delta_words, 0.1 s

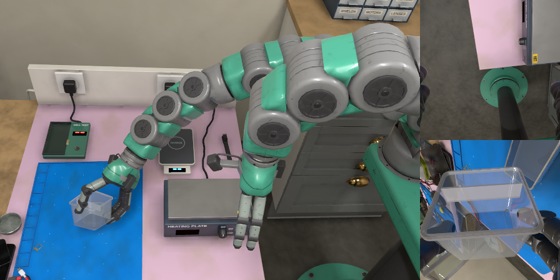R -191 867 528, -51 66 -55, 69 70 21, 65, tips 0 -46 145, 12 37 147, -12 35 146. L 128 622 410, 0 100 0, 9 0 100, 126, tips 0 75 145, 12 -74 147, -12 -74 147. Camera 957, 7 74 67, 100 -10 0

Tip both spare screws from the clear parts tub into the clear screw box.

R left 1 down 8 away 2 tipnear 6 cw 2 tipright 1 close 15t500509500i500492499m500493499 L right 0
